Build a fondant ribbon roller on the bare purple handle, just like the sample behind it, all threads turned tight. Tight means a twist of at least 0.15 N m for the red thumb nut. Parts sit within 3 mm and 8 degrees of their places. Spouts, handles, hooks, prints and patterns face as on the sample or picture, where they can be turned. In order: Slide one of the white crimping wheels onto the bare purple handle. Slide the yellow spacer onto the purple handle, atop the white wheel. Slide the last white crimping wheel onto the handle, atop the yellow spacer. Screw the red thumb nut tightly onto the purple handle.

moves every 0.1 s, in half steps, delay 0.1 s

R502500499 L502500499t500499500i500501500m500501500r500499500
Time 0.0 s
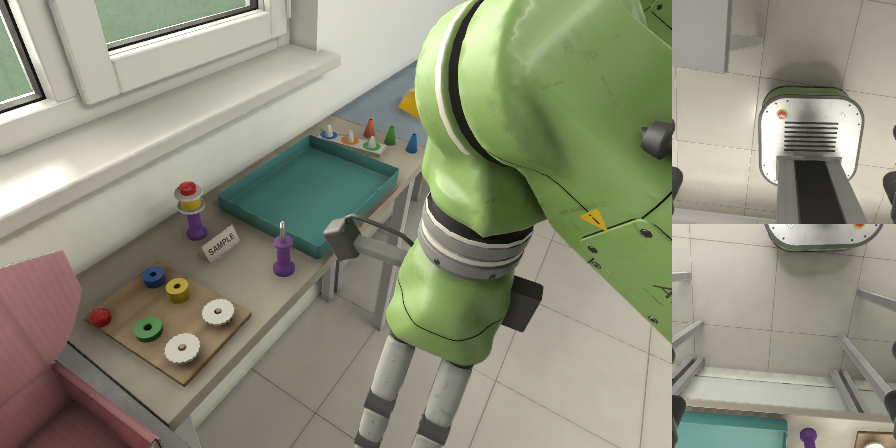C540 R558575356500600500456500410126t518426647i518574647m482574647r482426647e626540334 L525584294500600500544500590126t518574647i518426647m482426647r482574647e581544247

R498500505t500506500i500494500m500494500r500506500 L500502504501500502500t500494500i500506500m500506500r500494500
R491500515t500512500i500489500m500489500r500511500 L498508512503502503500t500488500i500512500m500512500r500488500
R484500524500502500500t500511500i500489500m500489500r500511500 L499516522508504508500t500489500i500512500m500512500r500488500
R479502531500504500500t500509499i500490499m500490499r500510499 L495524535512508512500t500491500i500511500m500511500r500489500
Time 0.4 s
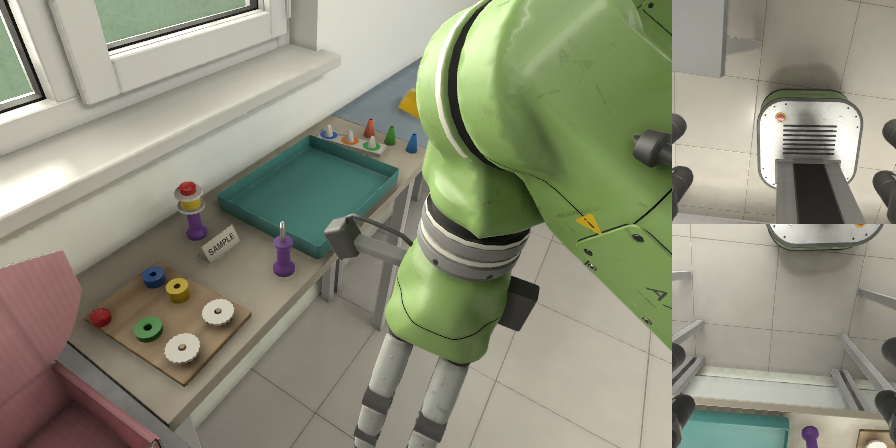C540 R556575358500600500456500410114t518435647i518565647m482565647r482435647e625540335 L524585296499600502545499590114t518565647i518435647m482435647r482565647e581545247

R477504536500504500500t500506500i500489500m500489500r500511500 L496534550518510516500t500494500i500511500m500511500r500489500
R477504538501504502500t500505500i500489500m500489500r500511500 L499542562523512518500t500495500i500511500m500511500r500489500
R477502538501504502500t500505500i500488500m500488500r500512500 L503544571525514522500t500495500i500511500m500511500r500489500
R477502536500504500500t500507500i500489500m500489500r500511500 L507544576527514523500t500493500i500511500m500511500r500489500
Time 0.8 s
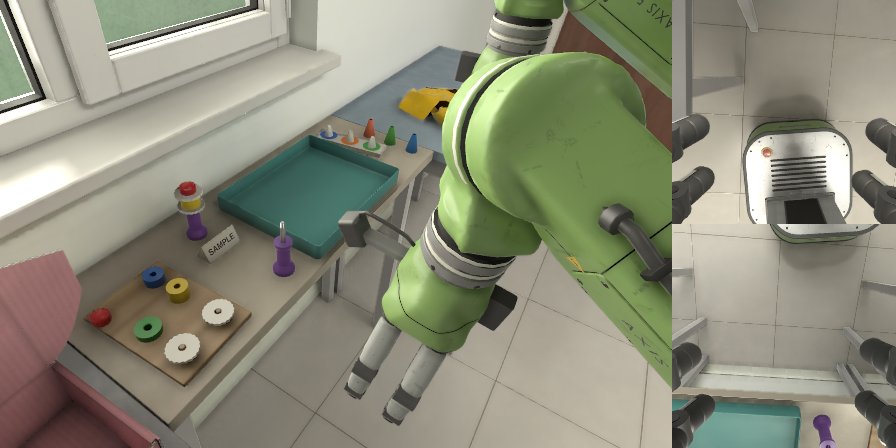C540 R551576366500600500453500412093t518443647i518552647m482552647r482448647e618541338 L523593308487598515552493585092t518556647i518448647m482448647r482552647e582555246

R477502536500504500500t500508500i500490500m500490500r500510500 L513542575528514525500t500492500i500510500m500510500r500490500
R477500536503504501500t500508500i500495500m500495500r500505500 L519540574528514525500t500491500i500505500m500505500r500495500
R478502536503504501500t500508500i500496500m500496500r500504500 L526536576528516525500t500491500i500503500m500503500r500497500
R477502536501504502500t500501500i500499500m500499500r500501500 L533534575528516525500t500502500i500502500m500502500r500498500
